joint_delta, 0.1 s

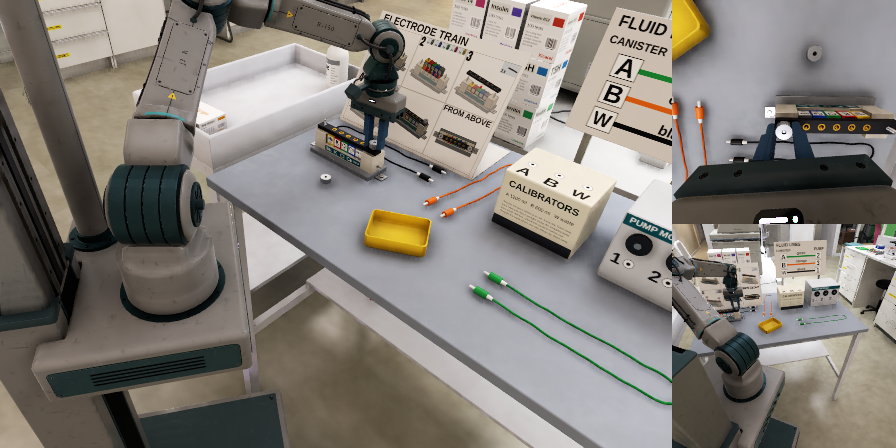R joints -79 58 -71 94 57 72 137, 499 323 85, 0 0 -100, -63 78 0, 22. Torso joints 534. Base. Camera 163 -617 637, 20 75 -62, 97 -23 4

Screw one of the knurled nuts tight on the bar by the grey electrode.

R499500501499500500497512 B500500500
